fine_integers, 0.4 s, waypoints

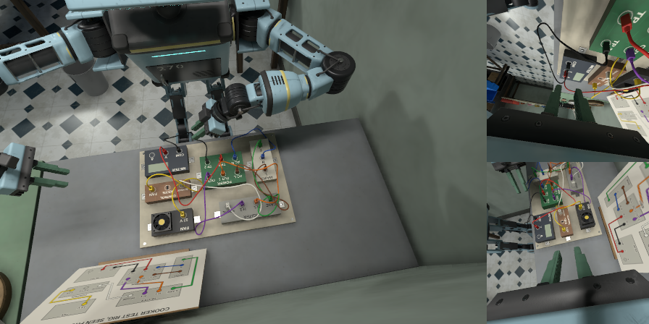R 529 -333 296, 0 57 -82, 100 -1 0, 25. L 368 9 166, 1 -71 -71, 100 0 1, 25. Base. Camera 838 93 932, -40 7 -91, 16 99 0
52909,-33284,29560,-18794,-18642,-5914,2493,36791,872,16558,17561,17576,-7235,2492,0,0,0

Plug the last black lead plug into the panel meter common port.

52915,-33298,29544,-18799,-18645,-5909,2493,36787,1475,21717,17598,17570,-7278,2492,-1,-3,2
